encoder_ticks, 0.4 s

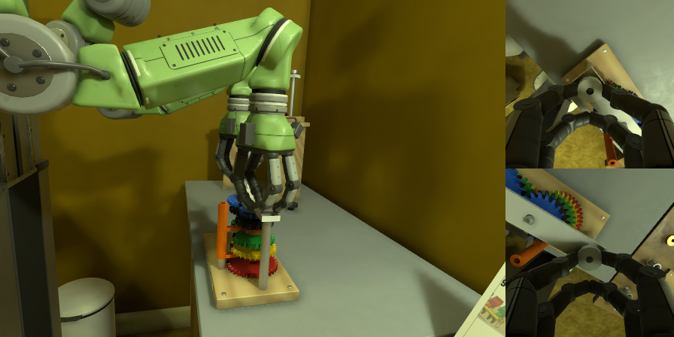R joints -6 -66 87 88 55 -142 123, 319 -173 182, 0 0 -100, 47 -88 0, 21, tips 18 -18 145, 18 19 146, -18 4 141, -18 -5 141. L joints -29 -46 81 79 62 -150 -134, 343 53 180, 0 0 -100, 71 -70 0, 21, tips 18 18 145, 18 -19 145, -18 -4 141, -18 5 140. Torso joints 790. Base. Camera 146 -605 335, 33 92 -20, 94 -33 5
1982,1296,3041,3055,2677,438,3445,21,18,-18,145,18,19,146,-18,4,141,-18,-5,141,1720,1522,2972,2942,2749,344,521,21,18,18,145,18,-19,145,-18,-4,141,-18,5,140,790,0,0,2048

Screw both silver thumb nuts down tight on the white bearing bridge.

1962,1279,3054,3051,2659,461,3713,6,19,20,121,18,-32,108,-18,-32,111,-18,32,112,1726,1534,2929,2990,2791,291,298,6,18,-20,121,18,33,105,-18,32,111,-18,-32,110,791,0,0,2048
